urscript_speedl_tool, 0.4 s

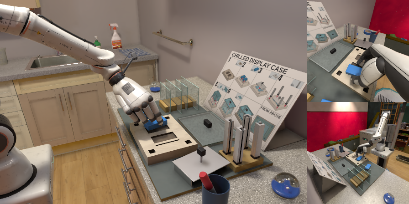R -21 436 798, 39 89 22, 48 1 -88, 33, tips 21 29 177, 22 104 178, 9 62 106, -14 57 94, -31 56 85. Base. Camera 1430, -2 42 91, 100 6 0

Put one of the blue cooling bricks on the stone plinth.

speedl(in_tool([-0.012, 0.000, 0.022, 0.00, 0.00, 0.00]), a=5)
rq_move(216)
set_thumb([0.000, 0.015, 0.000])
set_index([0.001, -0.018, 0.000])
set_middle([0.000, 0.000, 0.000])
set_ring([0.000, 0.000, 0.000])
set_little([0.000, 0.000, 0.000])
set_base([0.000, 0.000, 0.000])
